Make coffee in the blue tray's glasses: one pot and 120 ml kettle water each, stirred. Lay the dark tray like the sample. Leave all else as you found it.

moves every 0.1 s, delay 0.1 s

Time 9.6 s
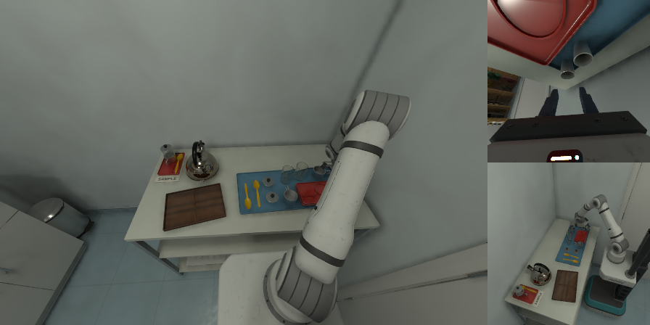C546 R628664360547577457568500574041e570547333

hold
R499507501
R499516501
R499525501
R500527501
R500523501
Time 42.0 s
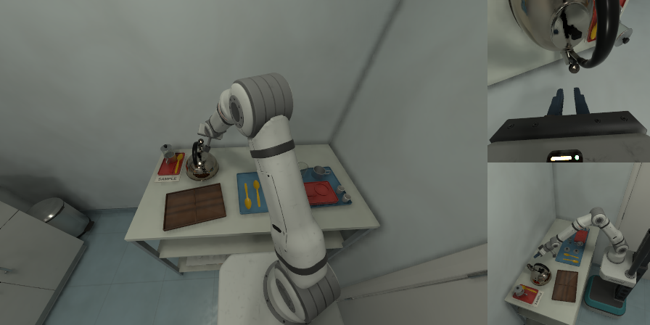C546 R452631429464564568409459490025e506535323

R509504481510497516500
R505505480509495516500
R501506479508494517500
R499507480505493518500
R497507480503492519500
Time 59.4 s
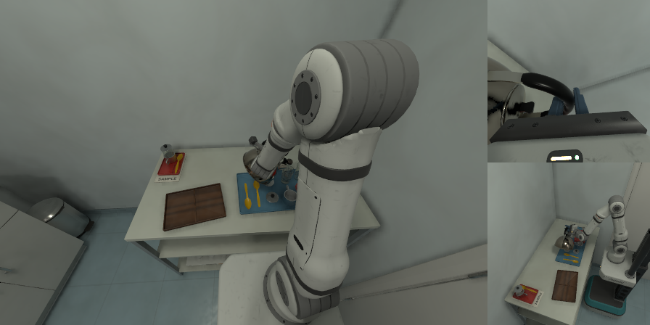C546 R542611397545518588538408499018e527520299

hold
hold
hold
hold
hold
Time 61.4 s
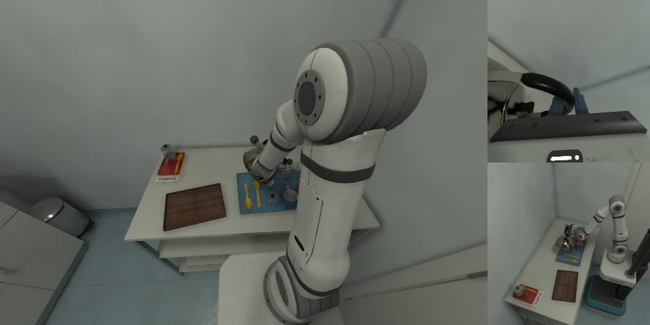C546 R542611397544519588540408499018e527519298

hold
hold
hold
hold
hold
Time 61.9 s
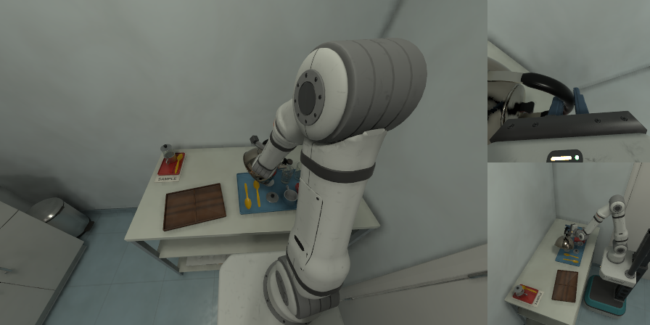C546 R542610397544519588540408499018e527519298

hold
hold
hold
hold
hold
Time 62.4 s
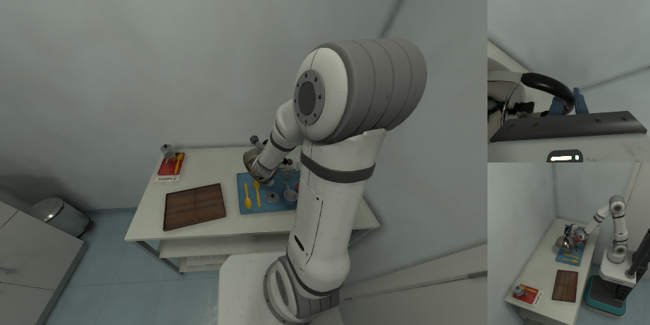C546 R542610397544519588540408499018e527519298

hold
hold
R501497499
R502497499500500503500
hold
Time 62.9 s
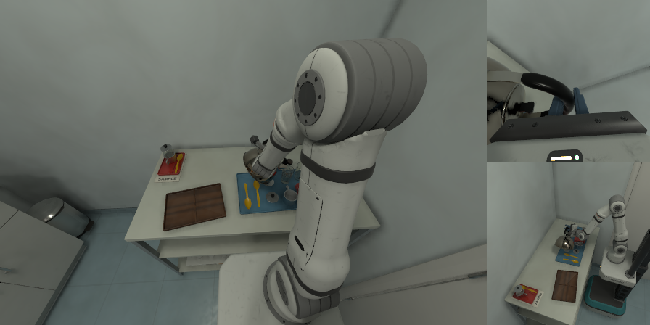C546 R543610397544519588540408499018e527519298

hold
hold
hold
hold
hold
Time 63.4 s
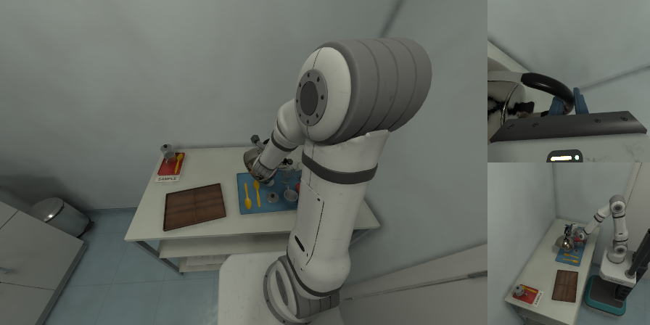C546 R543610397544519588541409499018e528519297

R497498499501500500500
R494499499501500498500
R492500499500500497500
R491499498500500497500
R491498498501500496500
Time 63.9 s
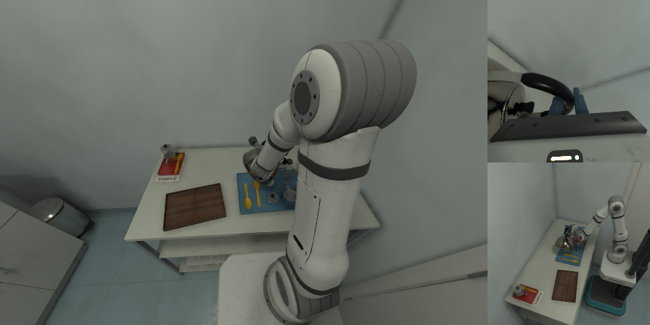C546 R541611397545517588537407499018e526520299

R491499498500500496500
R492500499500500497500
R495498499500500499500
R497498499501499500500
hold
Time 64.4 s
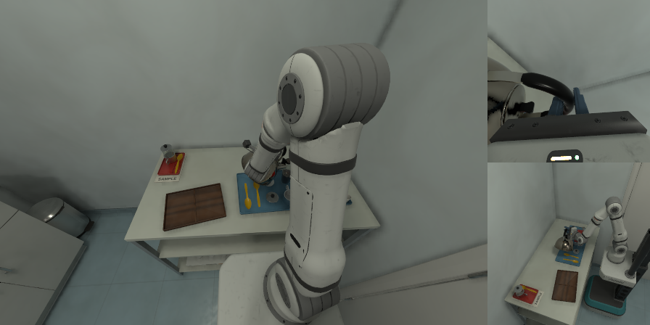C546 R537611397546513588529404499018e523521303

R500498499500500500500
hold
hold
hold
hold
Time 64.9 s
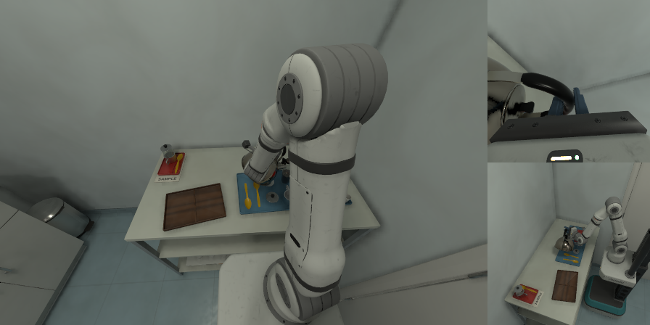C546 R537611397546512588528404499018e523521303

hold
hold
R500490499
R501481500501501501500
R506471503501504501500
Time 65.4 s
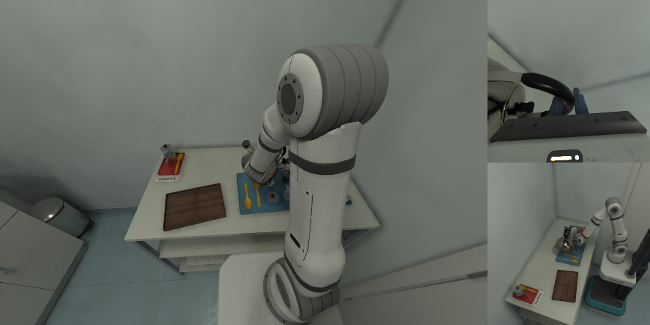C546 R537610397546513588528404499018e523521302

R510468508500508501500
R514474513500512501500
R516485515501514500500
R517494516501515500500
R518497516500515500500
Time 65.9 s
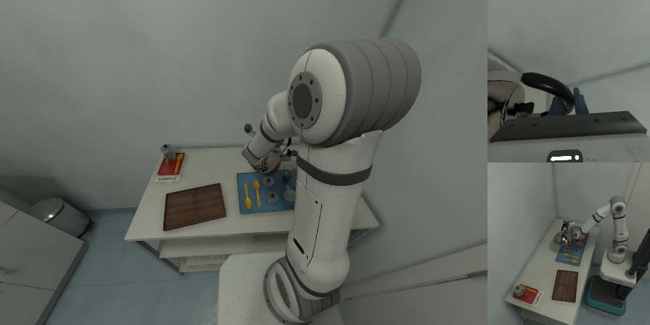C546 R543599402560512579526404495018e525519298

R517497515500515501500
R517497514500515501500
R517498515500515501500
R517498515500515500500
R516500515500515500500
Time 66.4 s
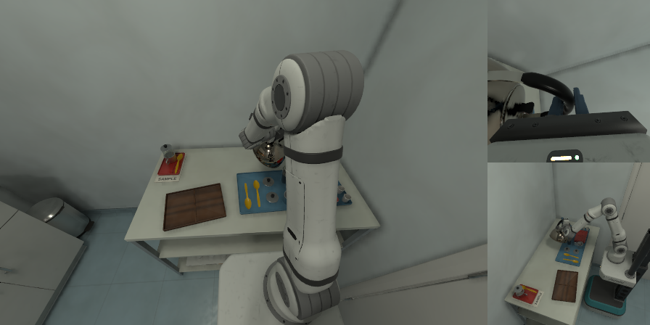C546 R552599410580511560522403489018e522525311

R515504514500514500500
R513513512501512500500
R511520509501509500500
R506520504500505501500
R502512501500502501500
